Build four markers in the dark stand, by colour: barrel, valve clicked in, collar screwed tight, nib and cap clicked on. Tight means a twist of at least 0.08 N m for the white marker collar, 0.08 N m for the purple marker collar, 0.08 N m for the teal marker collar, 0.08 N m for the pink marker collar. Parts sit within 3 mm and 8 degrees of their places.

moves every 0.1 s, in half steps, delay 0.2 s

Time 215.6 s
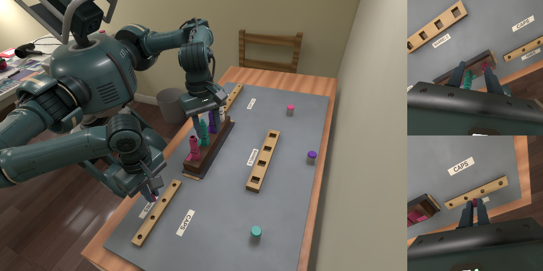C542 R459621342500600500440500420010e390568319 L499610377509598484409502458044e490570461

R552456584502504499500e572466537 L598528496475482481500
R551456586502504499500e571464544 L598528496475480479500
R551456586500504500500 L598528496475480479500
R551460582500504500500 L596526497475482481500
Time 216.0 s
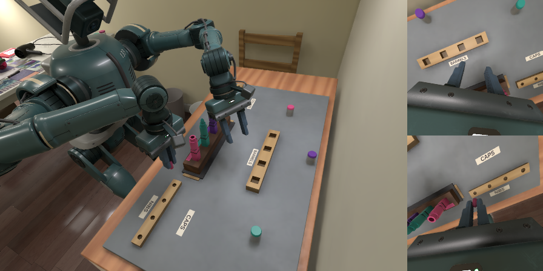C542 R469613358500600500438500422010e402561325 L517615376524593471415505447044e493572466

R546470576500504500500 L598526496475482481500
R532496554 L598528496475482479500
R517516527501502497500 L596526497475482479500
R506518508 L596526497475480479500
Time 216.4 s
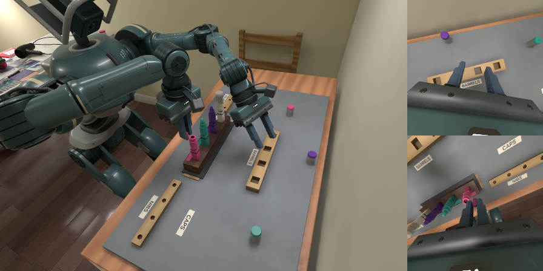C542 R480604377499600499435499424010e419555338 L540622376543580459425506434044e496581471

L596524497475480481500
L590522498478482481500
L583520499478484481500
L564516499482488486500
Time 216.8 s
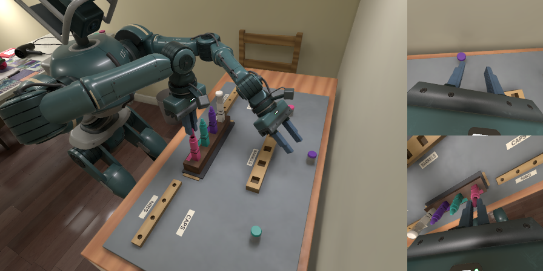C542 R482607379500600500435500424010e419556338 L558627376558566453435504424044e496587470

L541510498489492490500
L522504499
hold
hold
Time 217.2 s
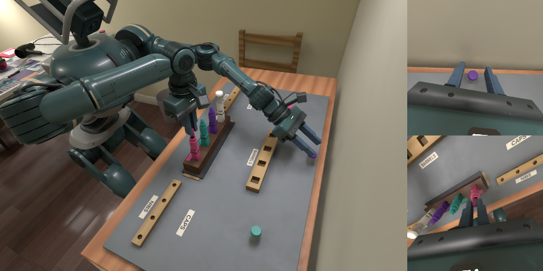C542 R482607379500600500435500424010e419556338 L572630376569554452442501418044e494593465

hold
hold
R500504500 L497510499500500500495
R498510501 L493520499
R498512501 L493530499
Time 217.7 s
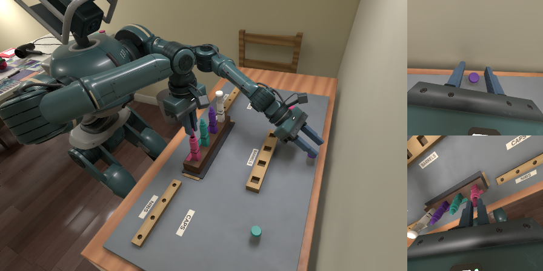C542 R482607379500600500435500424010e419556338 L573631375570553452443501418042e494593465

R498512501 L497534499
R500514500 L500534500
R500518500 L499528498500500500475
R500520500 L498516501
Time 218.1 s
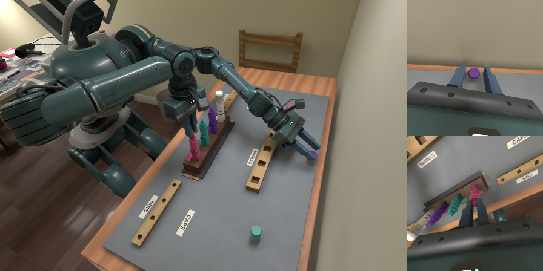C542 R481609380500600500435500424010e419557337 L572637375570553452443501418039e493597464

R500520500 L498506501
R499524498
R499530498
R499532498
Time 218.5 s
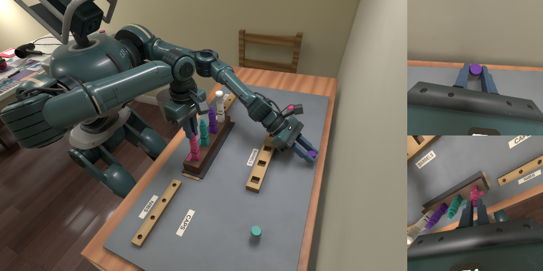C542 R481611380501600500435501424010e420558337 L572640375570553452443501418025e493598464

L501500497
R499516498 L504490498e502486499
R499502498 L504478498
R499492498 L502474499
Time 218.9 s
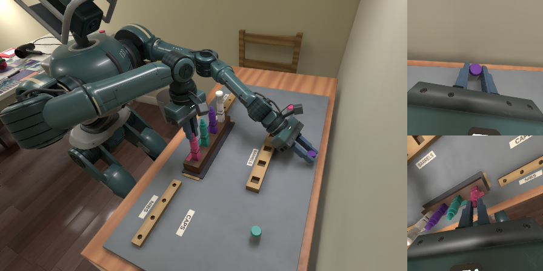C542 R482612380502600500435501424010e420558336 L572639375570553452443501418025e493597464

R498482501 L500476500
R498482501 L498484501
hold
R500498500
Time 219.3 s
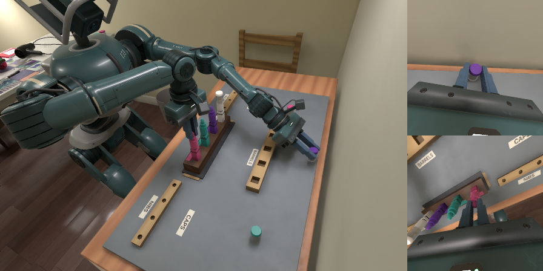C542 R481610380501600500435501424010e419557337 L572634375570553452443501418025e494594465

hold
R500500500 L500498500
R500510500 L498484501
R500518500501500502513 L495468503
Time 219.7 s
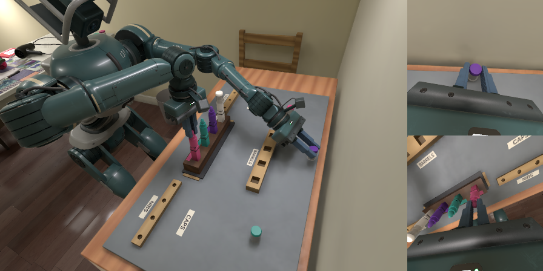C542 R481610380501600500435500424010e419557337 L572634375570553452443501418025e494594465

R498514501 L480456509
L463456515
L439456526500502500500
R500498500 L419460535
